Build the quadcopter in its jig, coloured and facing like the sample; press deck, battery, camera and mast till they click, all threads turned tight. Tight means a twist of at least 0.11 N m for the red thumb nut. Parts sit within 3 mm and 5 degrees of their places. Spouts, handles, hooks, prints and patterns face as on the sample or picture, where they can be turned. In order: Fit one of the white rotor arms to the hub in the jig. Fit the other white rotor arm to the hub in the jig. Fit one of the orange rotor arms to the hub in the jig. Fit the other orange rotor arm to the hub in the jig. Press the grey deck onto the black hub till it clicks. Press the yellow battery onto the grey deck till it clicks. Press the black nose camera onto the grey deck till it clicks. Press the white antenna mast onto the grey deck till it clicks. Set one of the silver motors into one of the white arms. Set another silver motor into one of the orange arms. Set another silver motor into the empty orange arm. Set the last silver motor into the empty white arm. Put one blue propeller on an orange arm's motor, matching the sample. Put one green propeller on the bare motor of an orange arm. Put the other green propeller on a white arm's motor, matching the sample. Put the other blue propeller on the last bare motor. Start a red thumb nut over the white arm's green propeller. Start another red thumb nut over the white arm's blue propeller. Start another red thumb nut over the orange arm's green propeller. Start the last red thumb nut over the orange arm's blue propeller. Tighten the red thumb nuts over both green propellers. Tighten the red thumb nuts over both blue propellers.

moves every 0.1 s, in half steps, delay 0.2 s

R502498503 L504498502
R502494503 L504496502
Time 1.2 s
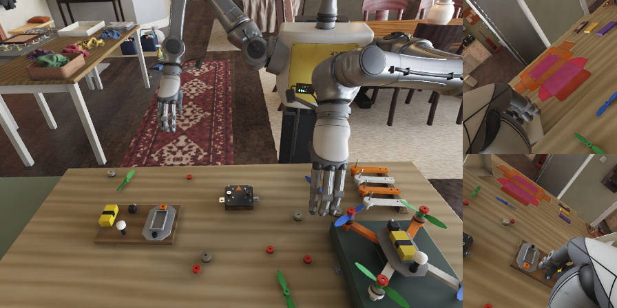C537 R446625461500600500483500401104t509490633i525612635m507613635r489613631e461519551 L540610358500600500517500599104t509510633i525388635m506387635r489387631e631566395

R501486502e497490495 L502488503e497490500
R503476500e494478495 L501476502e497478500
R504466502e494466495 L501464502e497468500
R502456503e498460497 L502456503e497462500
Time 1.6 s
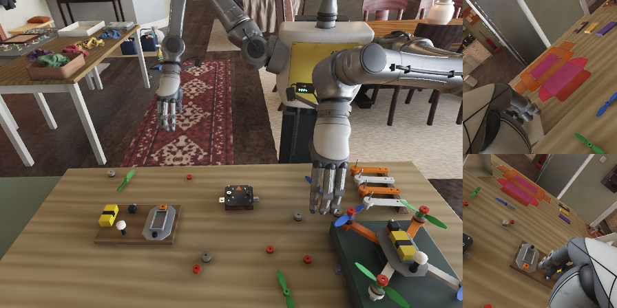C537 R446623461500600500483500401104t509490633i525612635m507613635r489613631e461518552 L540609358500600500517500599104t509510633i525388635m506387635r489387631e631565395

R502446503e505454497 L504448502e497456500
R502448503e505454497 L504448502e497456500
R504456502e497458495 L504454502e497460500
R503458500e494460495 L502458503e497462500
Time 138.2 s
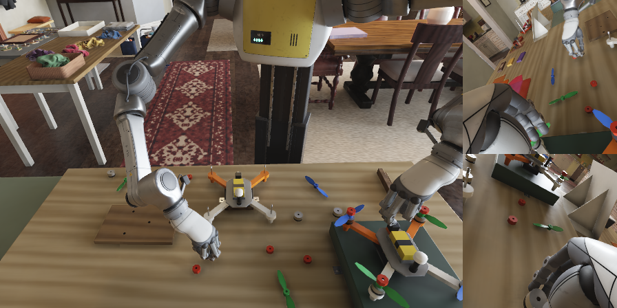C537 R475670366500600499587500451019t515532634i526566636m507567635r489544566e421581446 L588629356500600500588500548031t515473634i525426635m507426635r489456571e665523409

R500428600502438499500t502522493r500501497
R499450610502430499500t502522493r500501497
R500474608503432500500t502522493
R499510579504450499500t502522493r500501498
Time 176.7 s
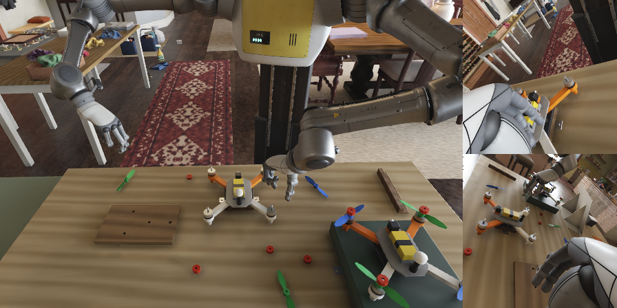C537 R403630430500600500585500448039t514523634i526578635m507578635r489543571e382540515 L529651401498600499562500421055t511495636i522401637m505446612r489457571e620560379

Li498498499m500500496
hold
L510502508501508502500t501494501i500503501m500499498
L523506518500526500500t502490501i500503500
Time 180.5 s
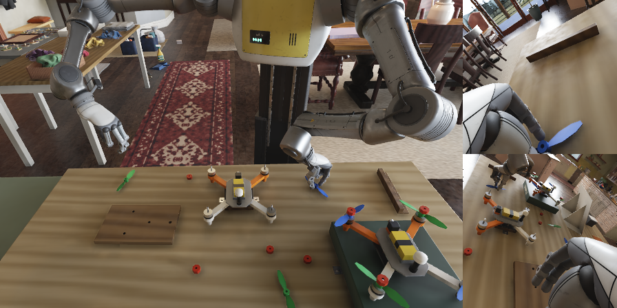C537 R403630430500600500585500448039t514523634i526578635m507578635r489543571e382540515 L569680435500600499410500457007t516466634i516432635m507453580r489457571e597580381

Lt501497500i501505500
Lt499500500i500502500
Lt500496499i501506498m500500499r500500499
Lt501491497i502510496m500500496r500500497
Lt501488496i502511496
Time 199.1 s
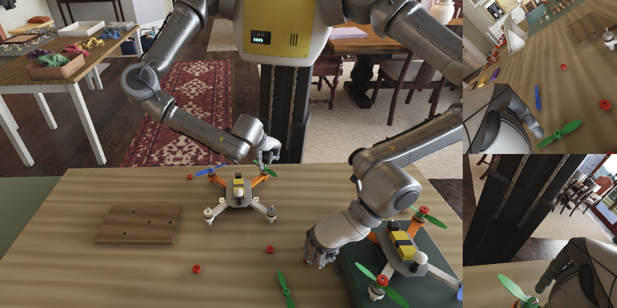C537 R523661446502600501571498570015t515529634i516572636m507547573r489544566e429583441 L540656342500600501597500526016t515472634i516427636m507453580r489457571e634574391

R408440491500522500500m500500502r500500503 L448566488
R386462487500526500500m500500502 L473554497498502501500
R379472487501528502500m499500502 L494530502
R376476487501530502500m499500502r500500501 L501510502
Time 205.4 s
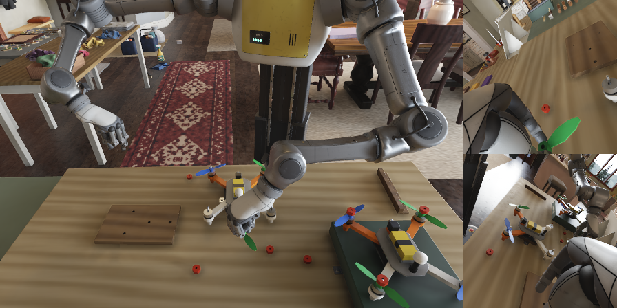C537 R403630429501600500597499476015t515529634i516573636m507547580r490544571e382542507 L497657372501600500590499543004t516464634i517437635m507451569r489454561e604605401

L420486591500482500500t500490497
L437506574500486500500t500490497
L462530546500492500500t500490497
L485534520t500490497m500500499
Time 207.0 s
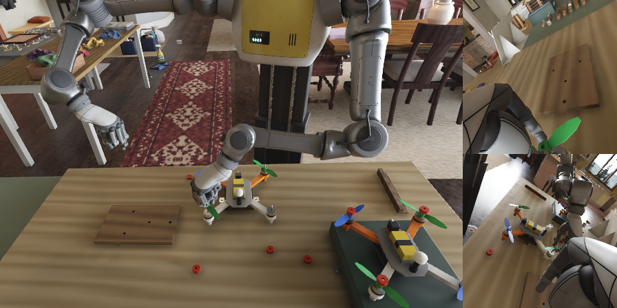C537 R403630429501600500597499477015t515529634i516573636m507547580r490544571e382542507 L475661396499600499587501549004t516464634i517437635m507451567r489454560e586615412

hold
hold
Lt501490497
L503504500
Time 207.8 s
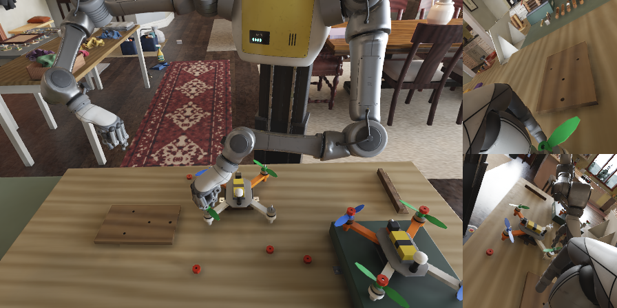C537 R403630429501600500597499477015t515529634i516573636m507547580r490544571e382542507 L475664396499600499588501548004t516464634i517437635m507451567r489454560e586616413

hold
hold
Lt501490497
hold
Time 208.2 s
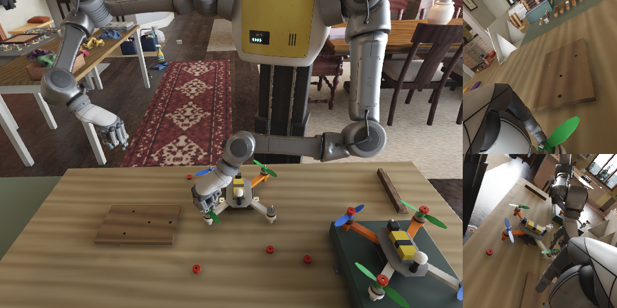C537 R403630429501600500597499476015t515529634i516573636m507547580r490544571e382542507 L475666396499600499588501548004t516464634i517437635m507451567r489454560e586617413

Lt500495499i501505499
Lt500501500i500501500
Li500499500
hold
Lt500501500i500499500
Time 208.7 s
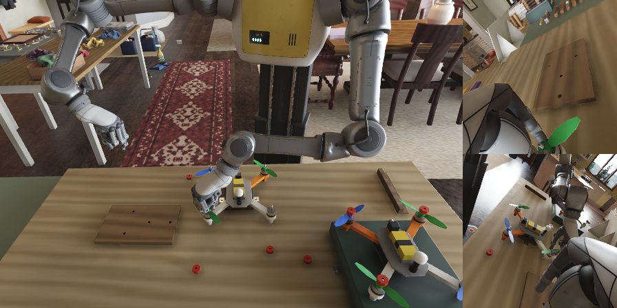C537 R403630429501600500597499476015t515529634i516573636m507547580r490544571e382542507 L475666396499600499588501548005t516465634i517436635m507451567r489454560e586617413

Li500499500
Lt499505500i499495500m500500501r500500501
Lt499506500i499493500m500500502r500502505
L501486502m500501508r500503507
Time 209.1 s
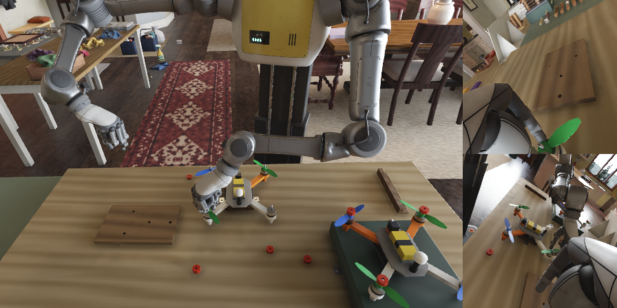C537 R403630429501600500597499476015t515529634i516573636m507547580r490544571e382542507 L475666396499600499588501548007t516466634i517435635m507451567r489454560e586617413

L501462502i500496500m500502508r500502507e496486481
L506444484500492500500m500501504r500501505
L513436456500480500500m499500502r500500504
L519452426500466500500m499500502
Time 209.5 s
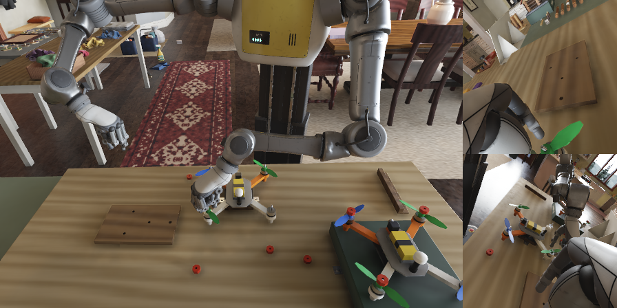C537 R403630429501600500597499476015t515529634i516573636m507547580r490544571e382542507 L475661395499600499587501549016t515472634i516427635m507453575r489457568e586615411

L523484401500452500500
L527510388500446500500m500500502e478498501
L528520387500446500500m500500502e472496498
L528520387500446500500m500500502e465494495
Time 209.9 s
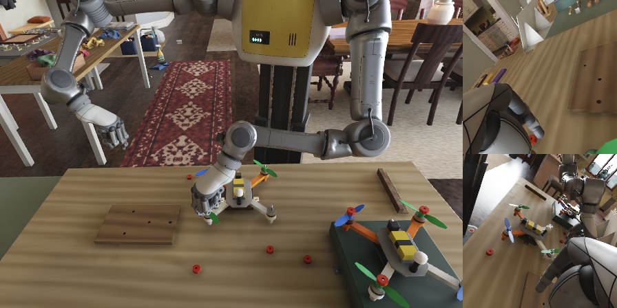C537 R403630429501600500597499476015t515529634i516573636m507547580r490544571e382541507 L479654378499600500570501572016t515472634i517427635m506453577r489457571e584613409

L527520386499444498500m500500502e454492493
L527520386499444498500m500500502e446484489
L527520386497446500500e439476487
L527524388497448500500e432470484
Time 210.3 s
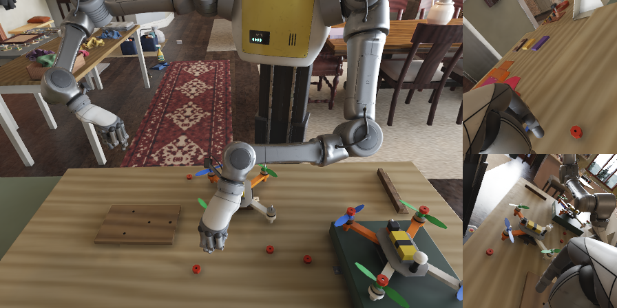C537 R403630429501600500597499476015t515529634i516573636m507547580r490544571e382542507 L484659353500600501536499593016t515472634i517427635m507453579r489457571e576611408

L527534396497450500500e422464484
L523542418498458501500e425464487
L514548454498476501500
L509540481497490500500
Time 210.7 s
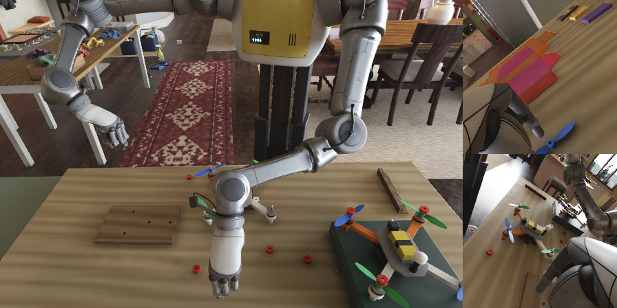C537 R403630429500600500597500476015t515529634i516573636m507547580r490544571e382541507 L489666329500600501499499600016t515472634i517427635m507453580r489457571e562605404

L505518497
hold
L504498502
hold
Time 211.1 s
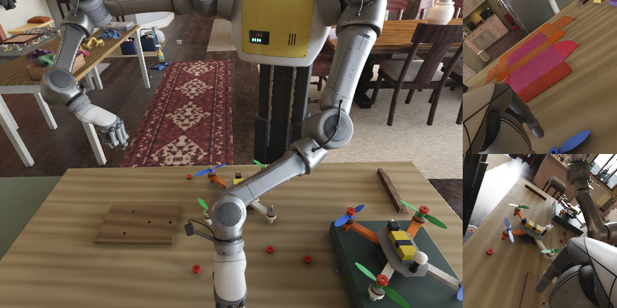C537 R403630429501600500597499476015t515529634i516573636m507547580r490544571e382541508 L490672325500600501491499600016t515472634i517427635m507453580r489457571e557603405

hold
L501514502
L501530502
L502534503
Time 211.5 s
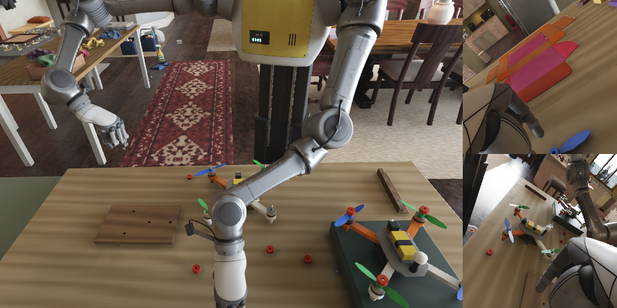C537 R403630429501600500597499476015t515529634i516573636m507547580r490544571e382541507 L490673325500600500491500600016t515472634i517427635m507453580r489457571e556603405

L502530503
L504518502
hold
Lt500499500
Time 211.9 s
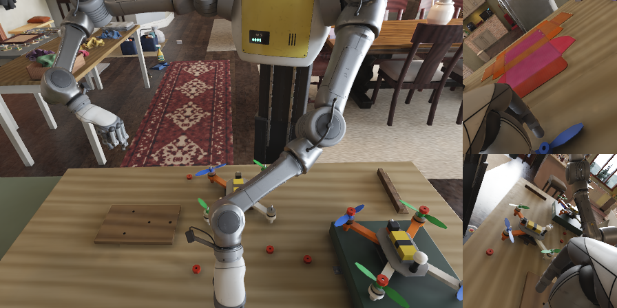C537 R403630429501600500597499476015t515529634i516573636m507547580r490544571e382541507 L490680325500600500491500600016t515472634i517427635m507453580r489457571e552602407

Lt500495499i500504499m500500499r500500499
Lt501490498i501508498m500500497r500500497
Lt501489498i501510498m500500496
L504494502t500492498r500500497
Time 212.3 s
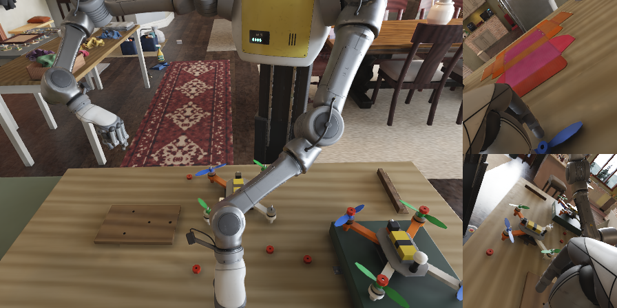C537 R403630429501600500597499476015t515529634i516573636m507547580r490544571e382541507 L490680325500600500491500600013t515470634i517428635m507453579r489457571e552602407

L502474503t500495499i501505499m500500497r500500497
L505452507500504500500t499497499i500504499m500500497r500500497
L513434522500522500500t499498500i500503500m500500497r500500497
L523428543500544500500t500496499i500504499m500500497r500499497e610528486
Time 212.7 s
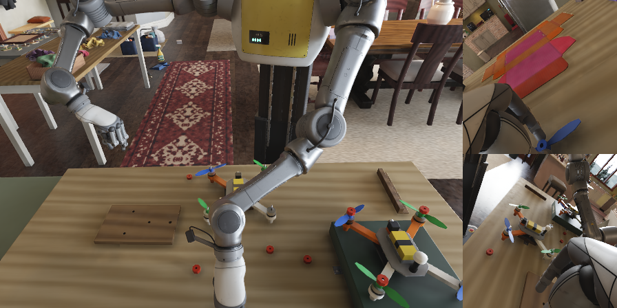C537 R403630429501600500597499477015t515529634i516573636m507547580r490544571e382541507 L490675325500600500492500600003t516463633i518435634m507453574r489457566e556604406

L533444560500562500500t500494499i501505499m500500497r500499497e628524488
L538464571500574500500t500494498m500500497r500499497e628514491
L540476577502580499500t500493498i501507498m500499497r500499498e624500489
L538482578503580500500t500493498e615482483
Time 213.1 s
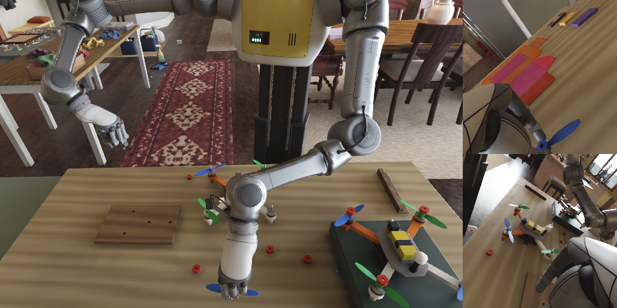C537 R403629429501600500597499476015t515529634i516573636m507547580r490544571e382541508 L496664337500600499534501594002t517462633i518435634m507453570r489456562e583609404

L537484577503580500500t500494499r500498499e606464474
L538484576503580500500t500494498m500499499e595448465
L538482576503580500500t500493498
L538482576503580500500t500493498i501507498
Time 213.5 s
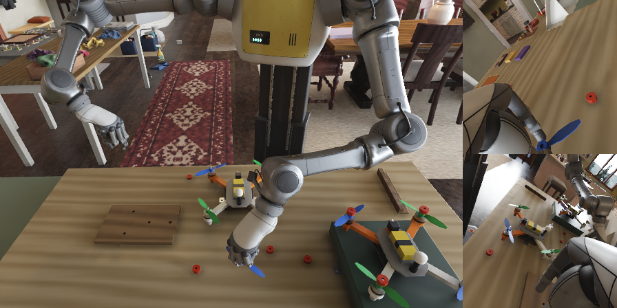C537 R403630429501600500597499476015t515529634i516573636m507547580r490544571e382542507 L503660353501600498581501559003t517462633i518435634m507452568r489454561e607603400

L540484577504580499500t500493498
L538482576504580499500t500493498
L538482576503580500500t500493498
L538482576503580500500t500493498
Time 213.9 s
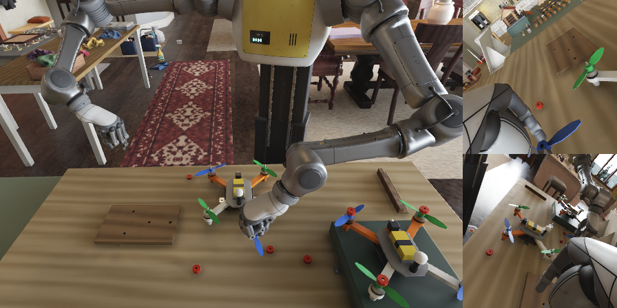C537 R403630429501600500597499476015t515529634i516573636m507547580r490544571e382542507 L511657369500600498600500504003t517462633i518435634m507452568r489453560e619587391

L538482576504578499500t500493498
L538482576503578498500t500493498
L538490576502578499500t500493498
L535502571503574500500t500493498
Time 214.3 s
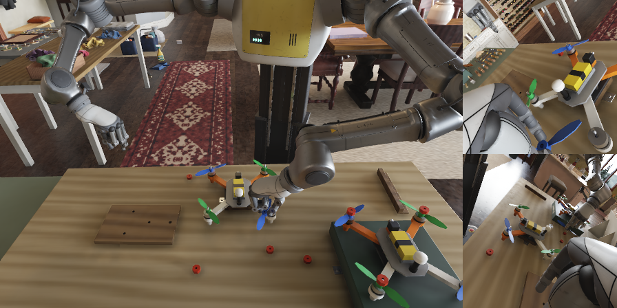C537 R403630429501600500597499477015t515529634i516573636m507547580r490544571e382542507 L519654386500600498586499448003t517462633i518435634m507452568r489453560e620571383

L526520550503554498500t500493498
L516536530503532498500t500493498
L508528514502516499500t500493498
L503510505t500496499i500504499
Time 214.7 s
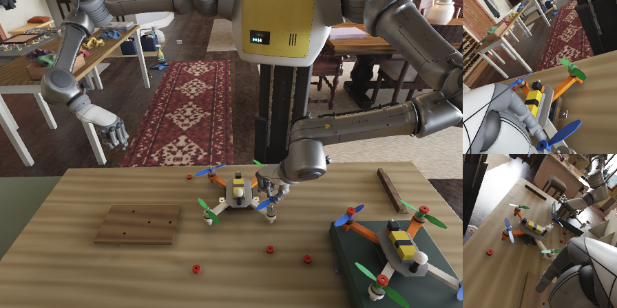C537 R403630429501600500597499477015t515529634i516573636m507547580r490544571e382542507 L524658397499600499558500419003t517462633i518435634m507452568r489453560e616571381

Lt500498500i500503500
Lt499499500i499502500m500500502r500501501
Lt500498500m500501503r500501502
L502504499502504503500i500504499r500501503
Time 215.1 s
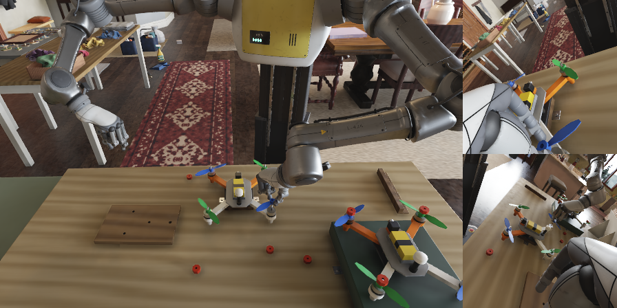C537 R403630429501600500597499477015t515529634i516573636m507547580r490544571e382542507 L525659397500600499556500417004t516463634i517435635m507452568r489453561e615572381

L502510496505510507500t500497499m500500502
L503514498t500497499m500500502
L503514500t500496499
L503508500t500497499
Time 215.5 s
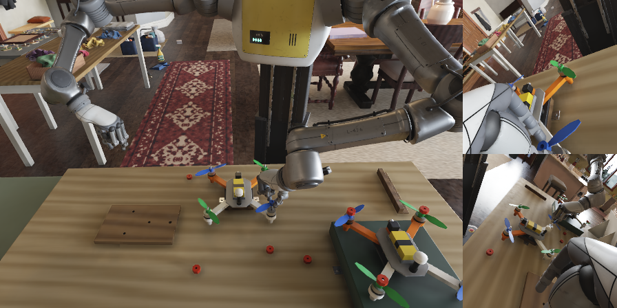C537 R403630429501600500597499476015t515529634i516573636m507547580r490544571e382542507 L524661397497600502553503415004t516463634i517435635m507452571r489454563e614573381

L503502500500500500500t500497499
Lt500497499
hold
hold
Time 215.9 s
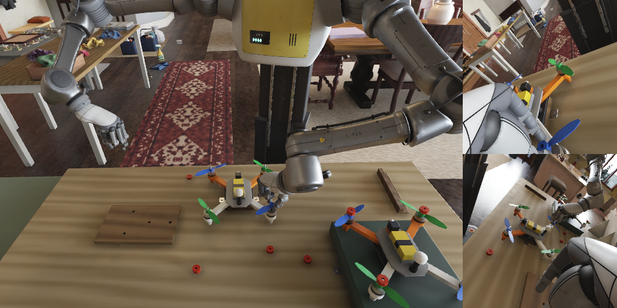C537 R403630429501600500597499477015t515529634i516573636m507547580r490544571e382542507 L524662396497600502553503415003t516463633i517435635m507453572r489454564e614574382

L501508502t499497500
L501518502t499497500
L502520503t499497499
L503514500t500496499i501504499
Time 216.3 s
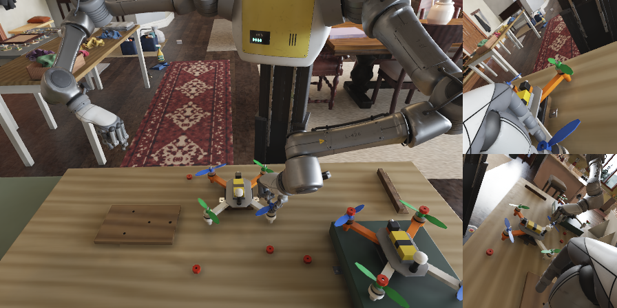C537 R403630429501600500597499476015t515529634i516573636m507547580r490544571e382542507 L524664397497600502552503415004t516463634i517435635m507453572r489454564e613575382

L503508500t500496499
Lt499496499
L504500502t499496499i500505499
Lt499495499i500506499
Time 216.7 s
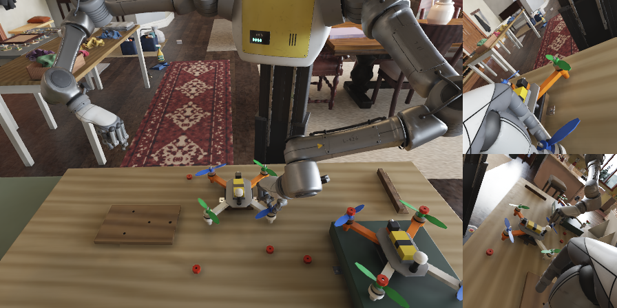C537 R403630429501600500597499476015t515529634i516573636m507547580r490544571e382542507 L524666397497600502553503415003t516463634i517435635m507453572r489454564e613577383

Lt500495499i501505499m500500499
Lt500498499i501502499
Lt500501500i500499500m500500501
Lm500500501
Lt500501500i500499500
Lt500501500i500499500
Lt500503500i500497500
Lt500504500i500496500
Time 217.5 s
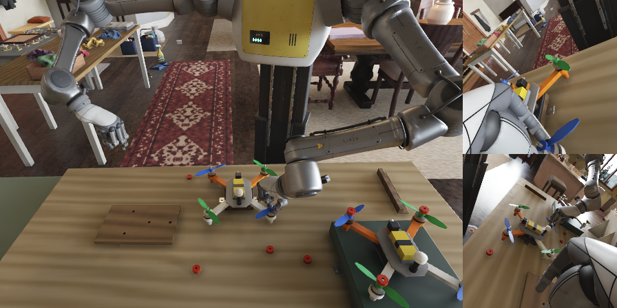C537 R403630429501600500597499477015t515529634i516573636m507547580r490544571e382542507 L524667397497600502553503415005t516464634i517434635m507453572r489454564e613577383

L503496500t499505500m500500502r500501503
L503480500i499497500m500501504r500501505
L501458502m500502504r500501505
L499440498t500501500m500501504r500501504
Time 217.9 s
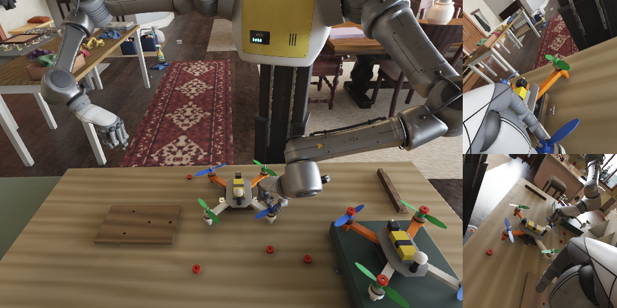C537 R403630429501600500597499477015t515529634i516573636m507547580r490544571e382542507 L524666397497600502553503415011t515469634i517430635m507453573r489455565e613576382

L494432495r500501503
L484446487m500500502
L473468480t500501500m499499502e470482485
L480486485
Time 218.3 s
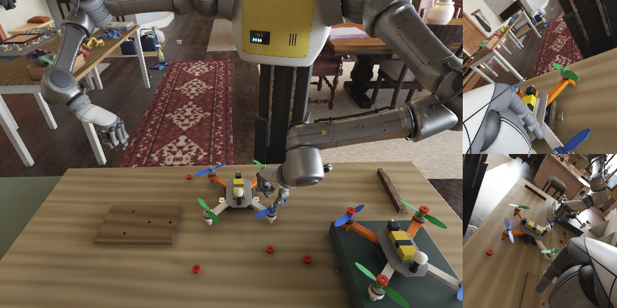C537 R403630429501600500597499476015t515529634i516573636m507547580r490544571e382542507 L523654395497600501553503415013t515470634i516428635m507454578r489457570e614569380

L494494495
Lm500499501
hold
L504500502
